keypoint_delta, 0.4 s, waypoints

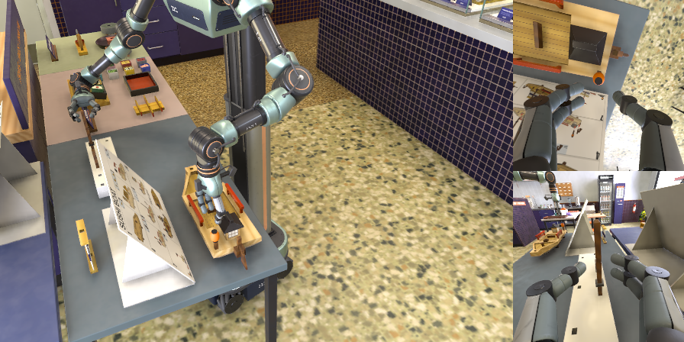R -693 833 1518, 32 17 -93, -95 -1 -32, 35, tips 0 -27 145, 12 25 146, -12 25 146. L -142 827 927, -1 100 1, 56 2 -83, 41, tips 0 30 146, 12 -29 146, -12 -28 146. Base. Camera 1024, -1 59 81, 100 2 0

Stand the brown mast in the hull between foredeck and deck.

R513506463496502499505503502t500502500i500499500m500499500 L500500500503500496498500504t500500500i500500500m500500500 B500500500
